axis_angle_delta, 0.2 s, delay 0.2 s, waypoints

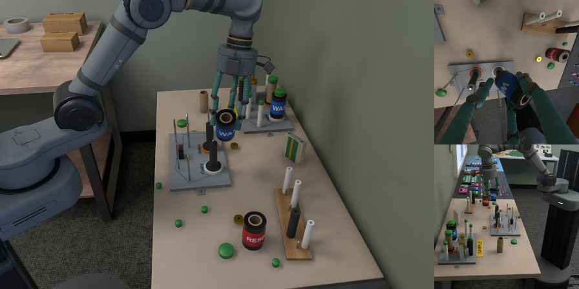R 543 -166 190, -24 -8 -97, 12 -99 5, 62. Base. Camera 11 -723 718, 52 58 -62, 75 -66 0

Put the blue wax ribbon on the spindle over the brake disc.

position: -0.6 1.6 0.1; rotation: -0.71 0.70 -0.10 9.6; gripper: 5.3
base: -0.1 0.0 0.0
